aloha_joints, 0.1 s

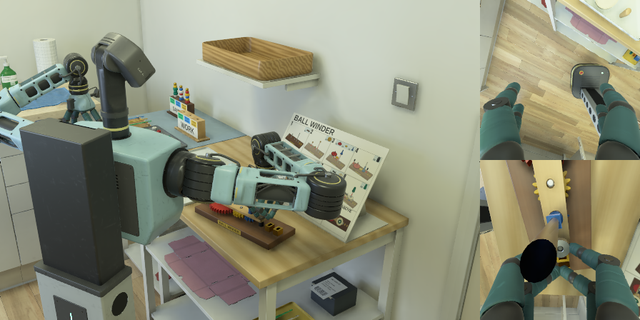R joints 71 70 -73 128 -97 93 -100, 380 -247 874, 0 -1 -100, 92 -40 1, 21, tips 19 -18 130, 19 19 131, -19 6 126, -19 -5 126. L joints 80 96 -48 128 -68 114 -54, 302 370 1046, 0 0 -100, 0 -100 0, 112, tips 19 66 131, 19 -66 131, -19 -66 131, -19 66 131. Torso joints 626. Base. Camera -819 -806 1620, 81 43 -40, 47 -88 0
[1.394, 1.682, -0.841, 2.228, -1.193, 1.987, -0.937, 1.00, 0.019, 0.066, 0.131, 0.019, -0.066, 0.131, -0.019, -0.066, 0.131, -0.019, 0.066, 0.131, 1.232, 1.215, -1.274, 2.226, -1.687, 1.629, -1.742, 0.19, 0.019, -0.018, 0.130, 0.019, 0.019, 0.131, -0.019, 0.006, 0.126, -0.019, -0.005, 0.126, 0.626, 0.000, 0.000, 0.000]

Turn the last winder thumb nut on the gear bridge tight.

[1.394, 1.684, -0.841, 2.229, -1.193, 1.987, -0.937, 1.00, 0.019, 0.066, 0.131, 0.019, -0.066, 0.131, -0.019, -0.066, 0.131, -0.019, 0.066, 0.131, 1.242, 1.218, -1.287, 2.261, -1.678, 1.620, -1.053, 0.05, 0.019, -0.003, 0.124, 0.019, -0.004, 0.120, -0.019, -0.003, 0.122, -0.019, 0.004, 0.121, 0.626, 0.000, 0.000, 0.000]
